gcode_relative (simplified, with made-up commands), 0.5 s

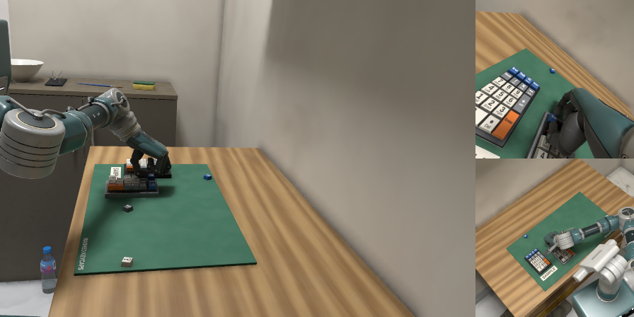R 498 8 30, 0 1 -100, 98 18 0, 5, tips 18 32 107, 18 60 108, 6 45 64, -10 42 58, -21 41 52. Base. Camera 634 -1065 463, 8 95 -32, 99 -5 9

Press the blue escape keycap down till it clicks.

G91 G1 X-17.3 Y-5.6 Z10.2 A-0.8 B4.1 C0.0 S9.0
M100 (thumb) 0.0 -2.1 -0.1
M100 (index) -1.1 3.5 -0.1
M100 (middle) 0.0 -1.0 6.1
M100 (ring) -0.1 1.4 4.5
M100 (little) -0.2 -1.4 5.2
